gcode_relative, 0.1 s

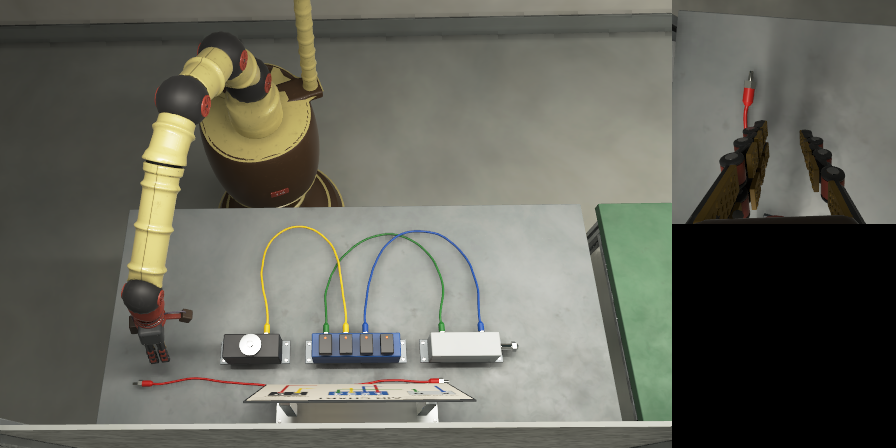R 643 -422 77, 14 -19 -97, -98 13 -16, 36. Base. Camera 1115 -87 1546, -40 12 -91, 33 94 -2

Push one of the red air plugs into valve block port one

G91 G1 X10.6 Y-11.7 Z-2.8 A0.8 B2.2 C-2.1 S35.5
